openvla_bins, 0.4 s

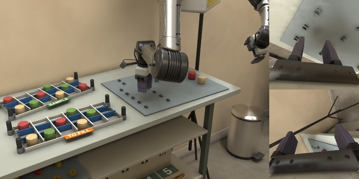R 585 -187 1573, -6 33 94, 23 92 -31, 94. L 46 -11 1386, 0 91 42, 45 -37 81, 46. Base. Camera 644, 0 -91 -42

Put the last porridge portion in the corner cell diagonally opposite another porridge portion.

128 128 128 128 128 128 255 203 107 175 128 128 128 125 128 128 128
